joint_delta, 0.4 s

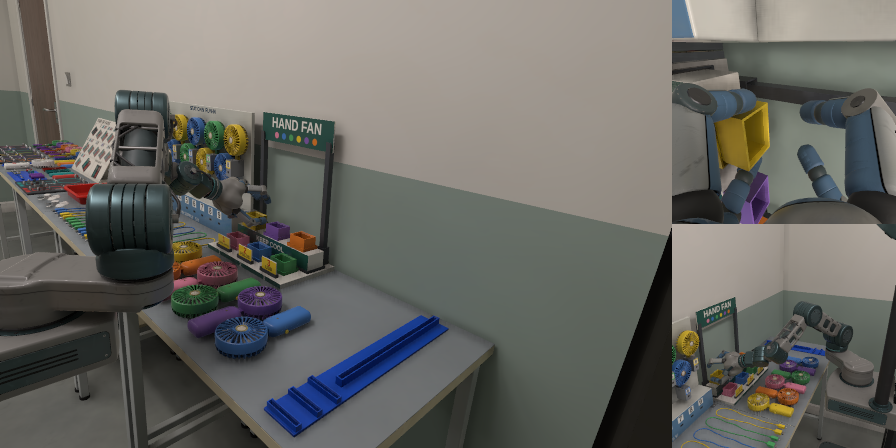R joints 39 -104 50 88 54 -2 86, 660 267 129, 91 5 -41, 33 -69 64, 66, tips 0 -51 157, 35 0 154, 0 35 154, -50 0 157. Torso joints 547. Base. Camera -7 -760 464, 67 68 -30, 73 -68 7

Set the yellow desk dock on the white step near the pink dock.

R499502509499499495506485t500509498i500500500m500500500r515500497 B500500500
